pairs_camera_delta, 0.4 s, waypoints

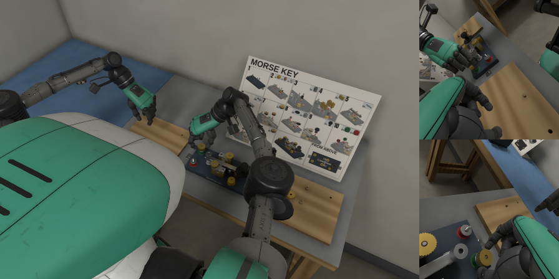R -27 21 1023, -1 64 76, -100 6 -6, 17, tips 13 25 124, 17 69 125, 7 45 69, -10 42 61, -22 41 56. L -228 -67 1041, -1 64 77, -87 -39 31, 15, tips 15 -25 124, 15 -68 126, 6 -43 74, -10 -40 66, -21 -39 59. Base. Camera 849, 1 -64 -77

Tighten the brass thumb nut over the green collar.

R: position x=+0 y=+0 z=+0 grip=-15 thumb thumb_x=-13 thumb_y=+11 thumb_z=-1 index index_x=+12 index_y=-11 index_z=-1 middle middle_x=+0 middle_y=+0 middle_z=+0 little little_x=+0 little_y=+0 little_z=+0 | L: position x=+0 y=+0 z=+0 grip=-1 thumb thumb_x=+0 thumb_y=+0 thumb_z=+0 index index_x=+0 index_y=+0 index_z=+0 middle middle_x=+0 middle_y=+0 middle_z=+0 ring ring_x=+0 ring_y=+0 ring_z=-1 little little_x=+0 little_y=+0 little_z=+0 | base forward=+0 left=+0 turn_left=+0.0
